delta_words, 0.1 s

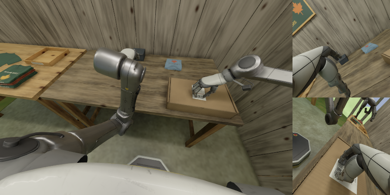R 320 445 367, 0 100 3, -98 0 20, 32, tips 15 26 134, 24 74 136, 7 75 135, -11 75 131. L -62 304 438, 7 91 42, -14 42 -90, 104, tips 9 10 133, 25 -112 135, 7 -113 135, -11 -43 71. Base. Head 9 52. Camera 536, 0 79 62, 100 0 0

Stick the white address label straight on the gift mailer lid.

R down 2 open 1t500500500i500500499m500500500 L right 0 tipaway 0t500499500i500500500m500500500r500500500 B500500500
